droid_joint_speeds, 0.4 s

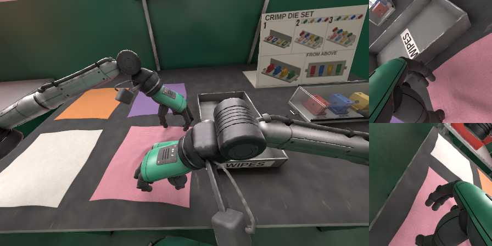R joints 91 29 -75 130 83 -61 -1, 307 106 36, -2 12 -99, -16 98 12, 51, tips 15 12 125, 24 78 126, 6 78 125, -10 40 66, -22 39 60. L joints 95 57 -70 111 102 -73 -30, 496 126 34, -2 9 -100, -15 98 9, 51, tips 15 -15 125, 25 -82 126, 6 -80 126, -10 -40 66, -21 -39 59. Torso joints 111. Base. Head 12 28. Camera 226 18 339, 67 19 -72, 20 -98 -7

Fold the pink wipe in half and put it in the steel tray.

[0.21, -0.62, -0.15, -0.40, -0.11, -0.19, 0.28, 0.50, 0.000, 0.004, 0.000, 0.000, 0.000, 0.000, 0.000, 0.000, 0.000, 0.000, 0.000, 0.000, 0.000, 0.000, 0.000, -0.17, 0.42, 0.13, 0.04, 0.31, 0.08, -0.44, 0.50, 0.000, 0.000, 0.000, -0.002, 0.003, -0.001, 0.000, 0.000, 0.000, 0.000, 0.000, 0.000, 0.000, 0.000, 0.000, 0.000, 0.000, 0.000, 0.000, 0.00, 0.00]
